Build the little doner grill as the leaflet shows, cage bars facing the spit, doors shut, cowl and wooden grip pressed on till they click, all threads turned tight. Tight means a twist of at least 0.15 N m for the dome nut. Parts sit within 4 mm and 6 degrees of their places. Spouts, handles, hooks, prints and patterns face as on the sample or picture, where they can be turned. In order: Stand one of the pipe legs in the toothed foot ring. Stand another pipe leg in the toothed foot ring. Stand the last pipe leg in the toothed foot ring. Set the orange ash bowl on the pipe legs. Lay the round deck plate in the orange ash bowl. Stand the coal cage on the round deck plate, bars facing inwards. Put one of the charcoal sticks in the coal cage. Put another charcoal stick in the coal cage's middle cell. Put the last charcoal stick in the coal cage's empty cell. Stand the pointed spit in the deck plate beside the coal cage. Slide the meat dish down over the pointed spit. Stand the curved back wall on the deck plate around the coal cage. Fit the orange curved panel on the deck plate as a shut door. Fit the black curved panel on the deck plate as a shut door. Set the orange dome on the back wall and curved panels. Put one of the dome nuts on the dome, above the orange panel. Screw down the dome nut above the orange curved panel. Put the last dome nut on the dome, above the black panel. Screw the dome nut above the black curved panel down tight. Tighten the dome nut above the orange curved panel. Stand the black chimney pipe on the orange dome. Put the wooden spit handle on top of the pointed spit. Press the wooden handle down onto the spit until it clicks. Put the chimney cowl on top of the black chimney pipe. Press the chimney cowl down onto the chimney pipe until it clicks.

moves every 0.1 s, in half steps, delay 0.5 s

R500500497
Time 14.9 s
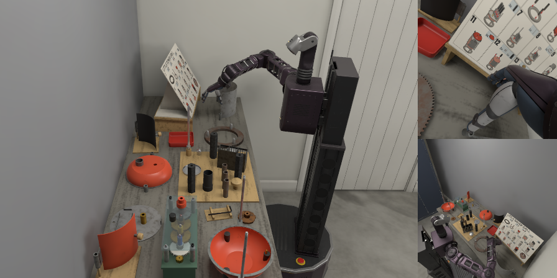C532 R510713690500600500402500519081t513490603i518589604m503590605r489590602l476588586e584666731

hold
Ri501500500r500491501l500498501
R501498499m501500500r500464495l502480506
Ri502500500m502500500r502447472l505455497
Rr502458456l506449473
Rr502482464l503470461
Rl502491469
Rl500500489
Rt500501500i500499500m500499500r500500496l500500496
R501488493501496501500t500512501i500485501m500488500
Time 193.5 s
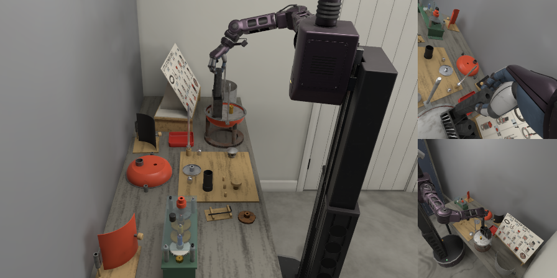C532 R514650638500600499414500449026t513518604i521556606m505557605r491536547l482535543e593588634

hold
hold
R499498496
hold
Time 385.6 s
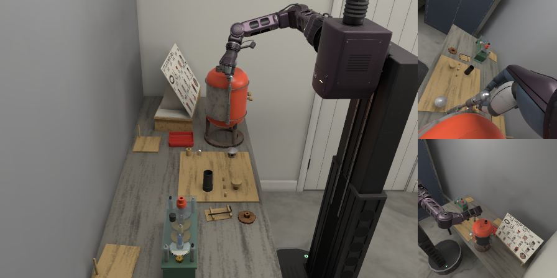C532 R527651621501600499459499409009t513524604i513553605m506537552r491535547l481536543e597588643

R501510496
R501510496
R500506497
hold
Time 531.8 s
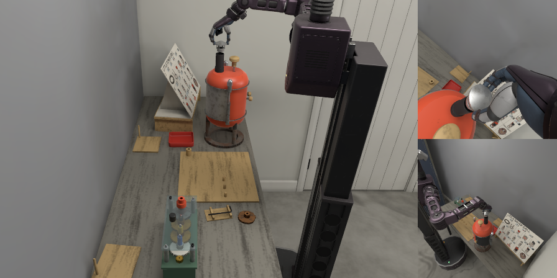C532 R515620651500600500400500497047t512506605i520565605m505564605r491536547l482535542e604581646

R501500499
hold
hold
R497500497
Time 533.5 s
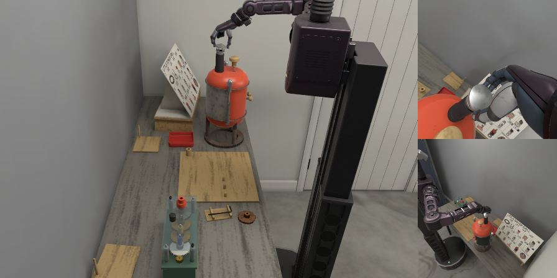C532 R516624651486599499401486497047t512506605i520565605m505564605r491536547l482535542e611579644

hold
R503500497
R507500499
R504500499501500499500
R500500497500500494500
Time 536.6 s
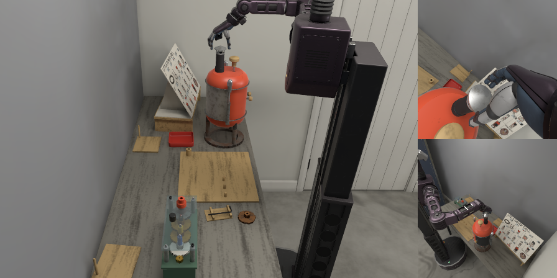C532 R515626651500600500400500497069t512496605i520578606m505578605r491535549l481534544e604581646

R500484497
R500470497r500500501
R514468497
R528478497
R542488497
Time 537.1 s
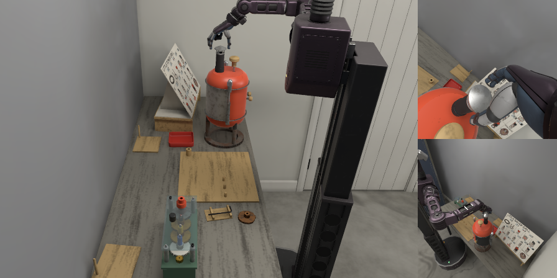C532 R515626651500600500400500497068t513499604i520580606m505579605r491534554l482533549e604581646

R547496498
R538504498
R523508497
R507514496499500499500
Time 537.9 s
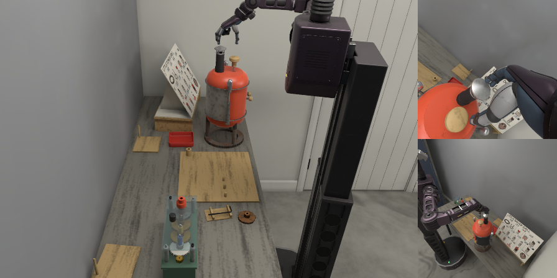C532 R525620651500600501400500497068t513499604i520580606m505579605r491534555l482533550e613577643

R499518499m501501501
R499522499m501501502
R497524500i500499499
hold
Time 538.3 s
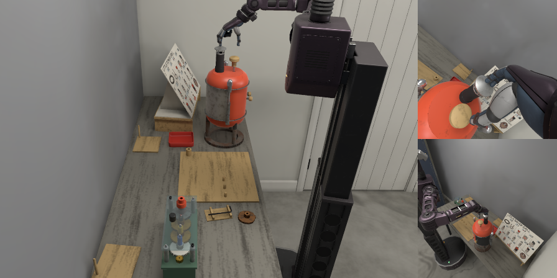C532 R526622651499600500400499497068t513499604i520580606m505579604r491534555l482533550e615576643

Rm501500503
hold
R497522497i500499501
Rm500500504
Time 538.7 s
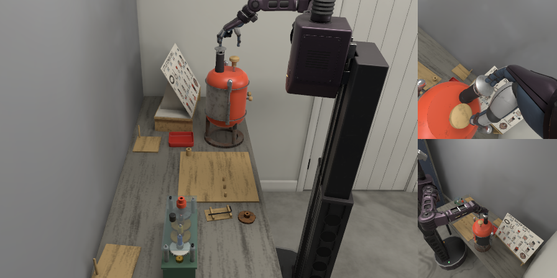C532 R526622651497600501400497498068t513499604i520580606m505580604r491534555l482533550e615576642

R497524497
R497528497
R497530497
Rm501501503
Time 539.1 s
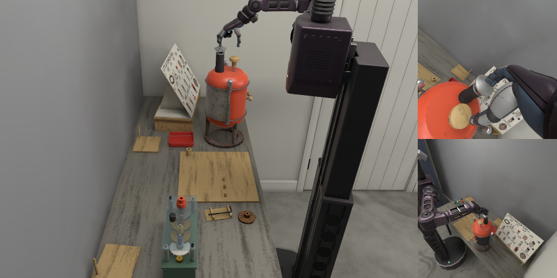C532 R526623651496600501400496498068t513499604i520580604m505580604r491534555l482533550e615576642

R497530500
hold
hold
R497520497
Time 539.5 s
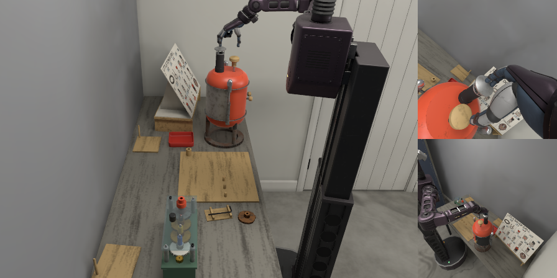C532 R526622651495600501400495498068t513499604i520580605m505579605r491534555l482533550e615576642

R499512499
R496506499
R496498499m500501503
R497488497m500501502
R499478496
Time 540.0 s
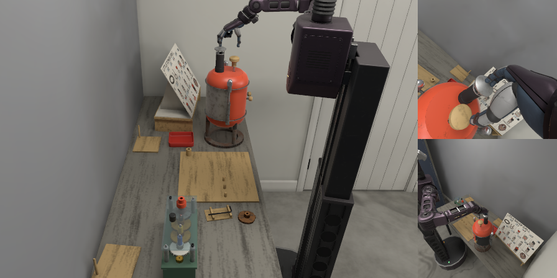C532 R526623651495600501400495498068t513499604i520579605m506580605r491534555l482533550e615576642

R499468496m500500499
R499468496m500499498
R499480496m500499498
Rm500500498
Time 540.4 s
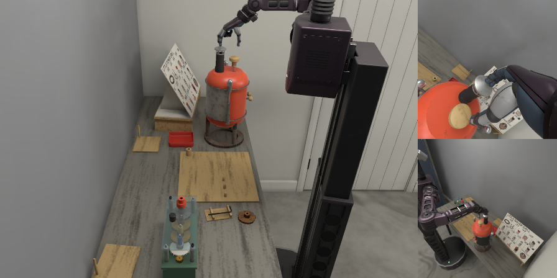C532 R526622651498600500400498497068t513499604i520579605m506579607r491534555l482533550e615576642

hold
hold
R514492494
R531484491
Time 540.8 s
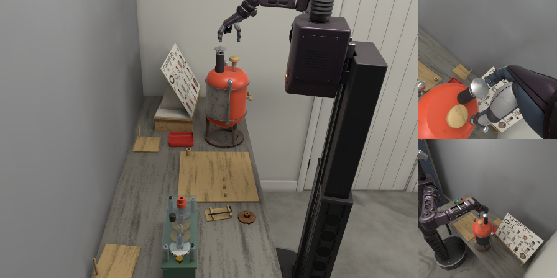C532 R526617651500600500400500497068t513499604i520579605m506580607r491534555l482533550e614576643

R554474486e551488477
R568468483e561488470
R576466483
R571468483
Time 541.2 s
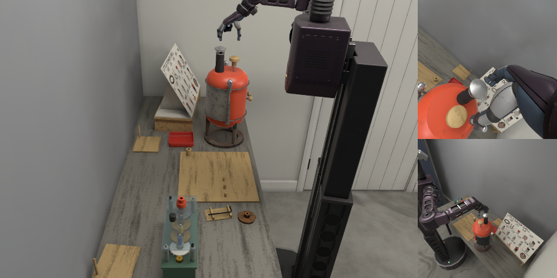C532 R526616651500600500400500497068t513499604i520579605m506580605r491534555l482533550e614576643

R554476486
R535482490
R516492496
hold
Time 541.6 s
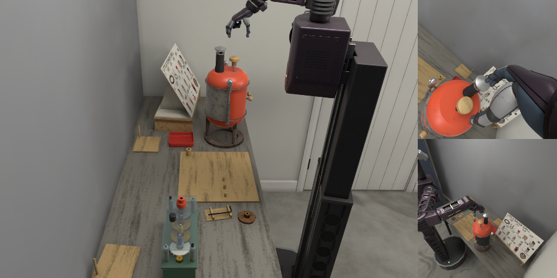C532 R537610649500600500400500497068t513499604i520579605m506580605r491534555l482533550e623574639

R496500499
hold
hold
hold
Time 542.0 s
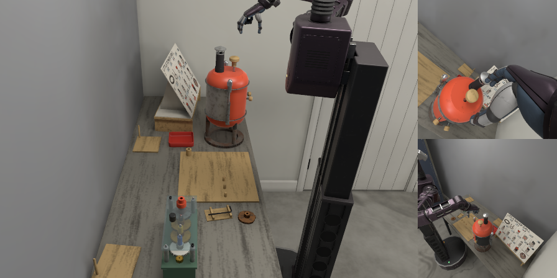C532 R548606647500600500400500497068t513499604i520579605m506580605r491534555l482533550e634572632

hold
hold
hold
hold
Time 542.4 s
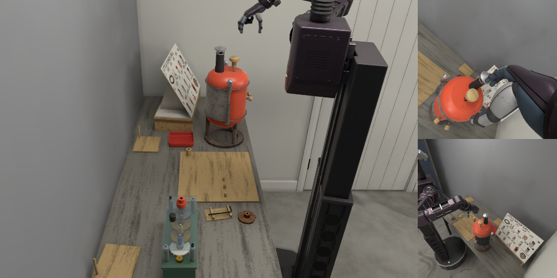C532 R548606647500600500400500497068t513499604i520579605m506580605r491534555l482533550e634572632

hold
hold
hold
hold
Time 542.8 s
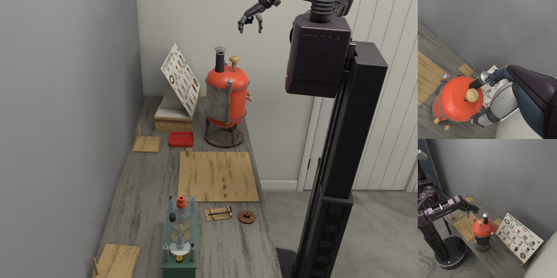C532 R548606647500600500400500497068t513499604i520579605m506580605r491534555l482533550e634572632

hold
hold
hold
hold
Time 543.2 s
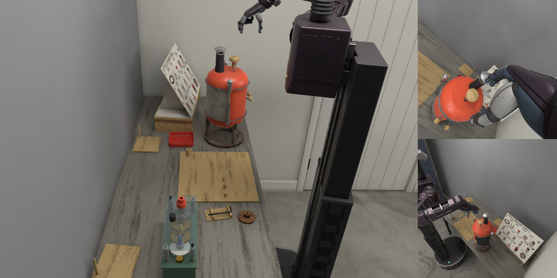C532 R548606647500600500400500497068t513499604i520579605m506580605r491534555l482533550e634572632

done
